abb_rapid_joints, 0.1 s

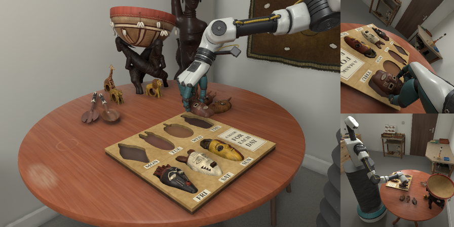R joints -4 49 89 76 -56 -47, 398 -439 73, 1 2 -100, 80 60 2, 32, tips 14 13 124, 15 74 125, 7 45 63, -10 43 56, -22 42 51. Torso joints 422. Base. Camera 526 381 436, -6 -90 -42, -100 8 -4
MoveAbsJ [-4.2,48.7,88.8,75.8,-56.1,-47.1], vmax, fine, tool0;
g_MoveTo 31.9;
Set_thumb [14.2,12.5,124.1];
Set_index [15.1,73.8,125.1];
Set_middle [6.7,45.1,62.7];
Set_ring [-9.8,43.4,55.7];
Set_little [-21.9,41.7,51.1];
Set_torso [421.5];
Set_base [0.0,0.0,0.0];

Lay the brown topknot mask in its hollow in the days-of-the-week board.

MoveAbsJ [-2.8,47.7,87.1,76.3,-57.4,-50.5], vmax, fine, tool0;
g_MoveTo 16.9;
Set_thumb [15.7,33.4,121.1];
Set_index [17.2,55.6,121.1];
Set_middle [6.7,45.1,62.6];
Set_ring [-9.9,43.7,55.4];
Set_little [-21.1,40.9,51.0];
Set_base [0.1,0.0,0.0];
